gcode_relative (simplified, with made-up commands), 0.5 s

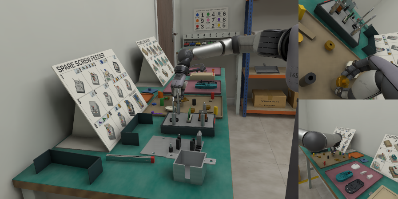R 355 -375 34, 0 1 -100, 82 58 0, 20, tips 12 21 104, 19 54 105, 5 54 106, -9 34 49. Base. Camera 880 512 369, -37 -88 -30, -91 41 -6

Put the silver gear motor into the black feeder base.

G91 G1 X10.6 Y14.0 Z70.8 A-0.4 B-0.1 C-4.2 S5.3
M100 (thumb) 0.7 2.1 0.0
M100 (index) 0.7 -1.2 0.2
M100 (middle) 0.2 -1.0 -0.5
M100 (ring) 0.0 0.2 -1.2
